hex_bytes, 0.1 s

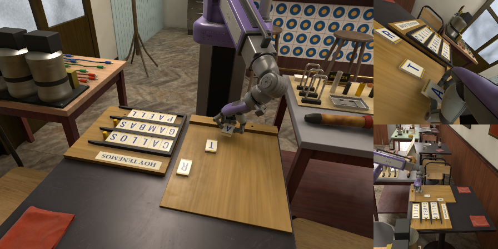R 166 514 708, 0 100 0, -92 0 39, 14, tips 17 24 104, 17 73 104, 7 33 76, -8 29 69, -17 31 61. Base. Camera 545, 2 57 82, 100 -3 0

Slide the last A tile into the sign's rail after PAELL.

8509037B38027FE7EAE22800800800800800800800800800800800800800800800800800800
